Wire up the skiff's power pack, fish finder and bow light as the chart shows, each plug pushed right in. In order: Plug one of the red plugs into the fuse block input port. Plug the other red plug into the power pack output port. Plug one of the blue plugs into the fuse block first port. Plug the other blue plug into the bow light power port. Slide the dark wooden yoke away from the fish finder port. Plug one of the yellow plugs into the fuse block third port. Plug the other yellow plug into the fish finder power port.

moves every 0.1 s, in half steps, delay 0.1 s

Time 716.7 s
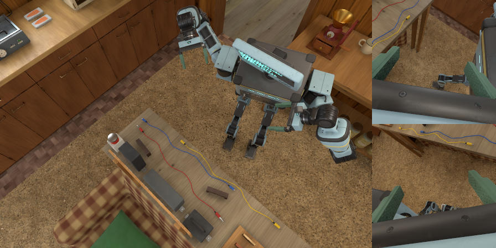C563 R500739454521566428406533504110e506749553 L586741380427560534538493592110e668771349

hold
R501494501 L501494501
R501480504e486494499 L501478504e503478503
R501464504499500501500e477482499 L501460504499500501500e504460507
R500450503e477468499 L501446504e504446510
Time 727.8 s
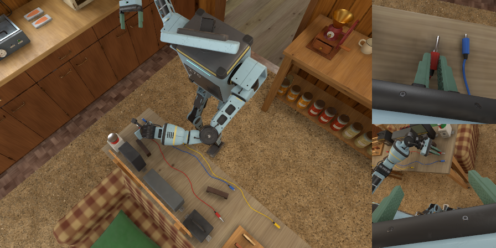C563 R418718502496566425412533533110e446730597 L416822407459579545574500568013e515784380

L516428477500486500500
L530428460500478500500
L540430445502470499500
L549432438502464499500
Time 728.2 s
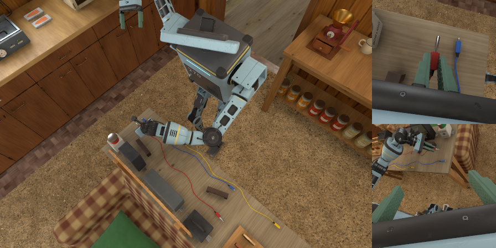C563 R418718502496566425412533533110e446730597 L420808402455579541567500574013e520779373

L552434433500462500500
L552434433500462500500
L553442433500462500500e557482467
L555448430500460500500
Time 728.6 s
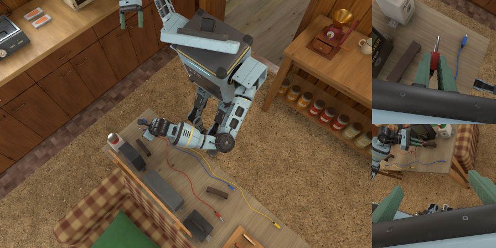C563 R418718502496566425412533533110e446730597 L431794389445579527544500590013e533774363

L559464425499460498500
L564474419499462498500
L570486417500462500500
L570490417500462500500
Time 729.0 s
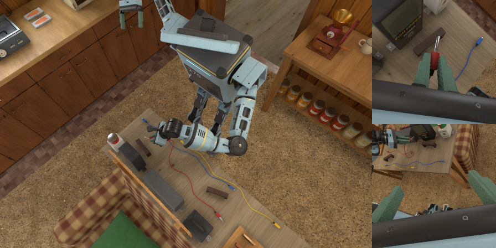C563 R418718502496566425412533533110e446730597 L444785373440579510516500599013e547771357

L570492417500462500500
L570490417500462500500
L572494417499460498500
L570500419499460498500
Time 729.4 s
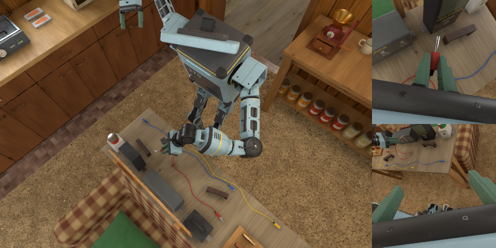C563 R418718502496566425412533533110e446730597 L460783355439579492487500599013e563770355

L566518425500462500500
L561538428500462500500
L558558433500462500500
L555570438500462500500
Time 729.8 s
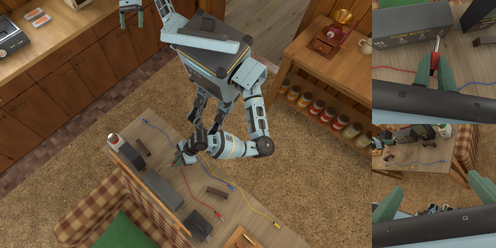C563 R418718502496566425412533533110e446730597 L474786339444579475459500591013e577770355

L554574441500462500500
L552572441499462498500
L541564447499468498500
L525552455500476500500
